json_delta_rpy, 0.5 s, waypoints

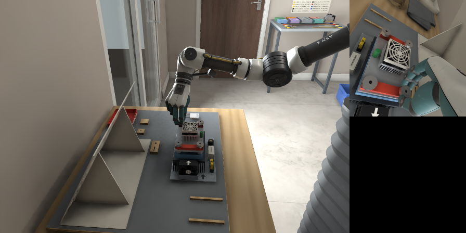R 535 -403 953, 0 0 -100, 54 84 0, 15, tips 16 31 124, 23 61 125, 6 62 125, -10 42 56, -22 42 51. Base. Camera 703 397 1466, -15 -84 -52, -98 19 -2

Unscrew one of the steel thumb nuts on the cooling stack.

{"arm": {"position": {"x": 0.7, "y": -0.5, "z": -0.3}, "rotation": {"roll": 0.1, "pitch": 0.3, "yaw": -24.0}, "grip": 0.22, "thumb": {"thumb_x": 0.0, "thumb_y": -3.3, "thumb_z": 0.1}, "index": {"index_x": 0.4, "index_y": 3.1, "index_z": 0.0}, "middle": {"middle_x": 0.1, "middle_y": 1.6, "middle_z": 0.0}, "ring": {"ring_x": 0.0, "ring_y": -0.7, "ring_z": 0.7}, "little": {"little_x": 0.7, "little_y": -0.8, "little_z": 0.5}}, "base": {"forward": -0.1, "left": -0.4, "turn_left": 0.0}}
